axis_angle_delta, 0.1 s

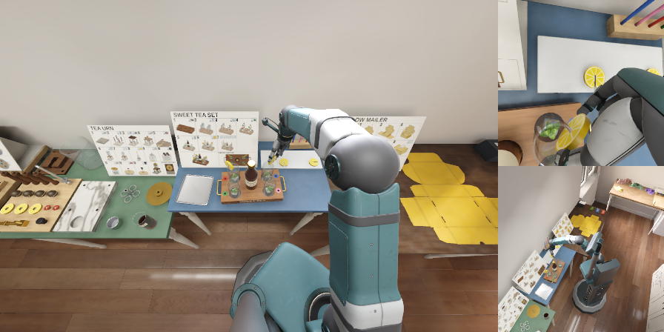R 385 453 160, -60 -3 -80, 80 3 -60, 31, tips 15 14 124, 15 78 125, 6 44 71. Base. Head 44 57. Camera -10 222 792, 38 38 -84, 70 -71 0

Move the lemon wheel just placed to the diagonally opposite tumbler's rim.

position: 0.0 0.0 -1.1; rotation: 0.56 -0.63 -0.54 0.1; gripper: 1.6; thumb: 0.0 0.3 0.0; index: 0.0 -0.3 0.0; middle: 0.0 0.0 0.0
base: 0.0 0.0 0.0
